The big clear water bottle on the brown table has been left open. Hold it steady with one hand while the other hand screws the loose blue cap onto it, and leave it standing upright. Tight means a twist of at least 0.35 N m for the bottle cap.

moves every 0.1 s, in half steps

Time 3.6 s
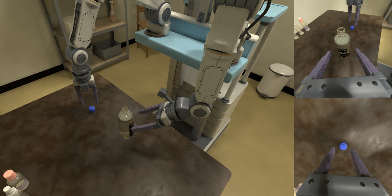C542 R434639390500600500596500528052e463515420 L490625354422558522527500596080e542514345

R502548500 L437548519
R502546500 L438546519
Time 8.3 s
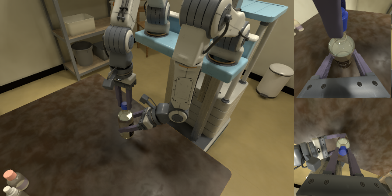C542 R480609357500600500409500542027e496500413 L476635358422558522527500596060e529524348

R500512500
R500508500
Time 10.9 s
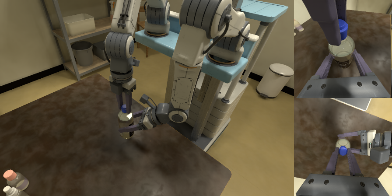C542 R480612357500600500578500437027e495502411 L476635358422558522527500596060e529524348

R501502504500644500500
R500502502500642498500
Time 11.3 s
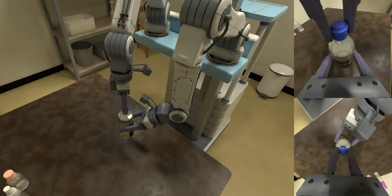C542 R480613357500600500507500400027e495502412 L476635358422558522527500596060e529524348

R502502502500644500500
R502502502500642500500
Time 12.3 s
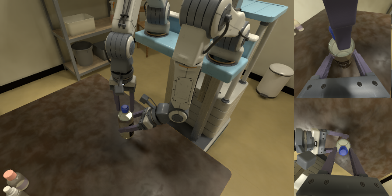C542 R480613357500600500401500511040e495502411 L476635358422558522527500596060e529524348

R500500500500498500500
R500500500500468500500
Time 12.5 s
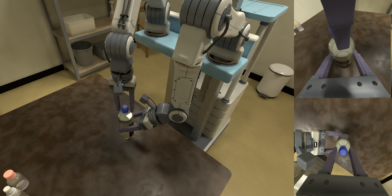C542 R480613357500600500401500512040e495502411 L476635358422558522527500596060e529524348

R500500500500432500500
R500500500500396500500
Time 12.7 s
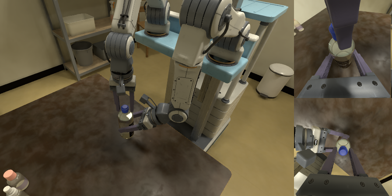C542 R480613357500600500400500497040e495502411 L476635358422558522527500596060e529524348

R500500500500374500500
R500500500500364500500
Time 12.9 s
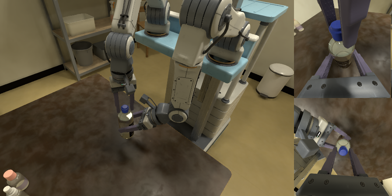C542 R480613357500600500407500463040e495502411 L476635358422558522527500596060e529524348

R500500500500358500500
R500498500500356500500
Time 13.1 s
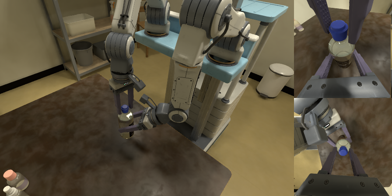C542 R480613357500600500429500429040e495502411 L476635358422558522527500596060e529524348

R500498500500356500500
R500500500500356500500
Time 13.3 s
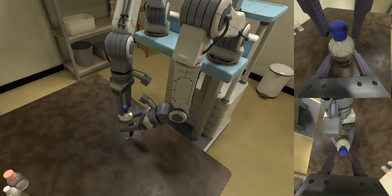C542 R480613357500600500464500407040e495502412 L476635358422558522527500596060e529524348

R500500500500358500500
R500500500500370500500
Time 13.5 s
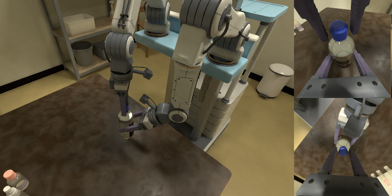C542 R480613357500600500505500400040e495502412 L476635358422558522527500596060e529524348

R500500500500388500500
R500500500500424500500
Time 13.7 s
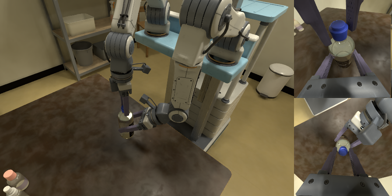C542 R480613357500600500539500408040e495502412 L476635358422558522527500596060e529524348

hold
hold
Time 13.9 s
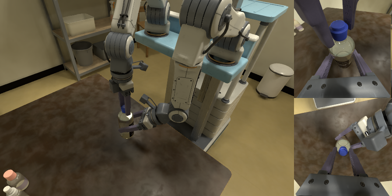C542 R480613357500600500553500415040e495502412 L476635358422558522527500596060e529524348

R500500500500496500460
hold
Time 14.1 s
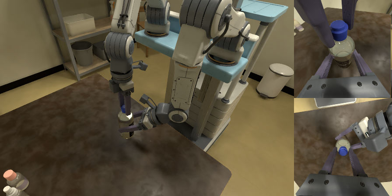C542 R480613357500600499554500416028e495502412 L476635358422558522527500596060e529524348

hold
hold
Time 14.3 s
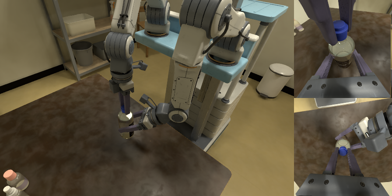C542 R480613357500600500555500416027e495502412 L476635358422558522527500596060e529524348

R500500502500506500500
R500500502500534500500
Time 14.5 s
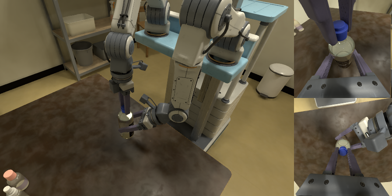C542 R480613357500600499554500416027e495502412 L476635358422558522527500596060e529524348

R500502502502568500500
R500502502502604500500
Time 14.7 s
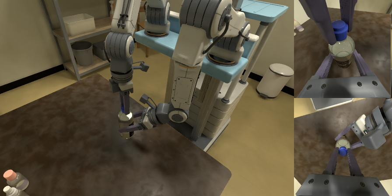C542 R480613357500600499541500409027e495502412 L476635358422558522527500596060e529524348

R500502500502626500500
R500502502500638500500
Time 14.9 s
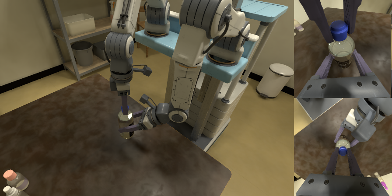C542 R480613357500600500507500400027e495502411 L476635358422558522527500596060e529524348

R500502502500642500500
R500502502500644500500
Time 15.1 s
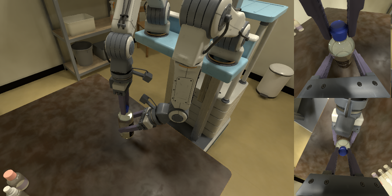C542 R480613357500600500467500406027e495502411 L476635358422558522527500596060e529524348

R500502502500644500500
R500502502500644500500
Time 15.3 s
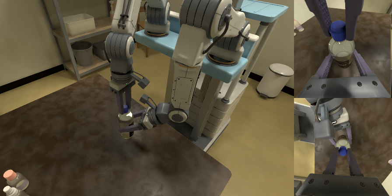C542 R480613357500600500432499427027e495502411 L476635358422558522527500596060e529524348

R500502502500642500500
R500502502500630498500
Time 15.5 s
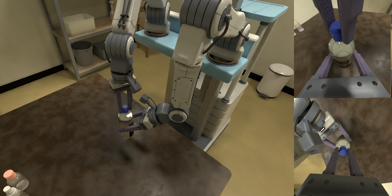C542 R480613357499600500408499461027e495502411 L476635358422558522527500596060e529524348

R500502502500612498500
R500502500500578498500
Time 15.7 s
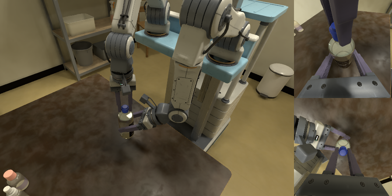C542 R480613357500600499400500493027e495502412 L476635358422558523528500596060e529524348

R500502500502544500500
hold
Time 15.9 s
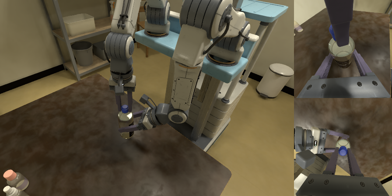C542 R480613357500600500400500509027e495502411 L476635358422558523529500596060e529524347

hold
hold
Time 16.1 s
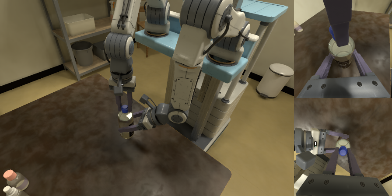C542 R480613357500600500401500510027e495502411 L476635358422558523529500596060e529524347

hold
R502500500500504500521 L502500500500496500520
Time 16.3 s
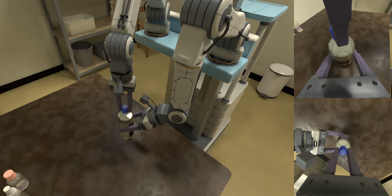C542 R480613357500600500401500510027e495502411 L476635358422558523529500596060e529524347

hold
L500500500
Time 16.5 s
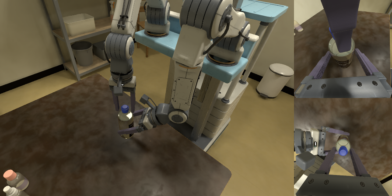C542 R480613357500600500401500512048e495502411 L477635358422558523528500596080e529525347

hold
R500486500 L507492496
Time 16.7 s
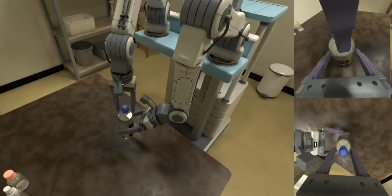C542 R480613357500600500401500512048e495502411 L476635358422558522527500596080e529525348

R500464500 L523482493
R502438512 L546464486
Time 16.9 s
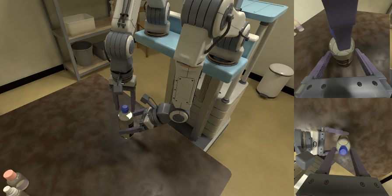C542 R480611357500600500401500512048e496501412 L478634358422558522527500596080e530523347

R509420533 L568450482
R517420564 L581438477
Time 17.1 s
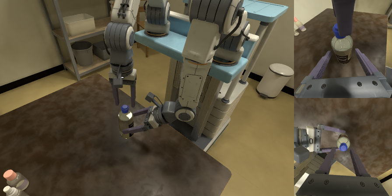C542 R480605359500600500401500512048e497498416 L483630356422558522527500596080e535520346

R527436590 L587434476
R529456600 L581440477
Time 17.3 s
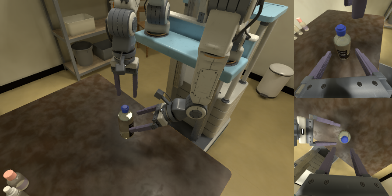C542 R482599366500600500401500512048e498491423 L490625354422558522527500596080e542514345

R527470592 L570448482
R520480567 L550464486
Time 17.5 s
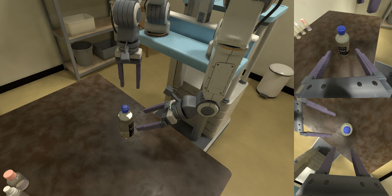C542 R485596374500600500401500512048e500486429 L496620353422558522527500596080e549510345

L527480492
hold
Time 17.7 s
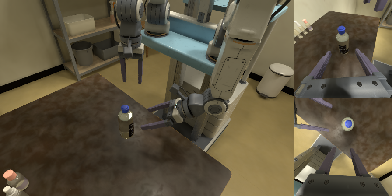C542 R486595378500600500401500512048e501484433 L500618352422558522527500596080e552507345

R501500504
hold
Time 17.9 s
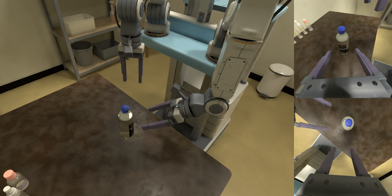C542 R486595379500600500401500512048e501484433 L500617352422558522527500596080e553507345

hold
L500500500
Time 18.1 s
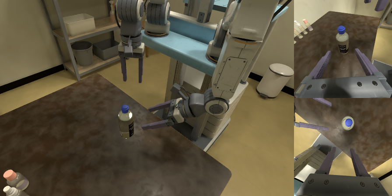C542 R486595379500600500401500512048e501484433 L500617352422558522527500596080e553507345

hold
hold
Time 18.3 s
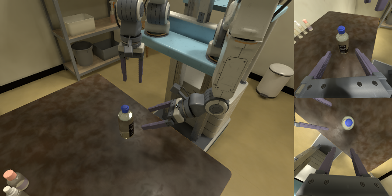C542 R486595379500600500401500512048e501484433 L500617352422558522527500596080e553507345

hold
hold
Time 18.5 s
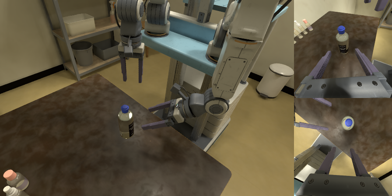C542 R486595379500600500401500512048e501484433 L500617352422558522527500596080e553507345

done
